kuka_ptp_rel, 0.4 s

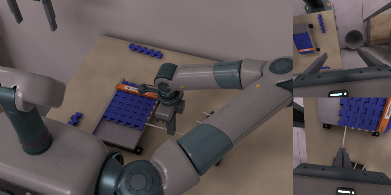R joints 105 37 -116 132 -93 70 2, 445 -161 56, 0 0 -100, 100 0 0, 4. L joints -32 134 38 103 125 -80 36, 548 359 310, 0 0 -100, 0 100 0, 128. Torso joints 703. Base. Camera -318 -479 1215, 57 30 -76, 38 -92 -8

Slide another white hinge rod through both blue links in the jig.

R: PTP_REL {A1 -0.64, A2 -2.59, A3 0.91, A4 -0.66, A5 0.15, A6 0.05, A7 2.02}
R: GRIP(0.5)
